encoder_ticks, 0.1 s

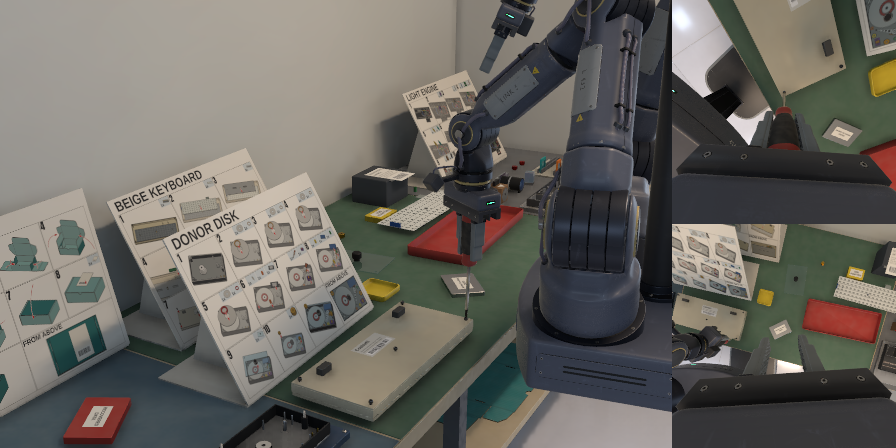R joints 52 -27 26 104 8 73 -39, 327 -328 463, 39 5 -92, 15 -99 1, 38. L joints -88 58 -49 111 38 47 67, 292 -81 171, 0 0 -100, 75 -66 0, 29. Torso joints 587. Base. Camera -45 1360 754, 36 -87 -34, -93 -37 -2
2638,1740,2341,3231,2136,2875,1603,38,1052,2709,1494,3313,2478,2587,2809,29,587,0,0,2048

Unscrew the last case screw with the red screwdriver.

2638,1740,2341,3231,2136,2875,1603,38,1107,2659,1578,3316,2375,2546,2547,0,588,0,0,2048
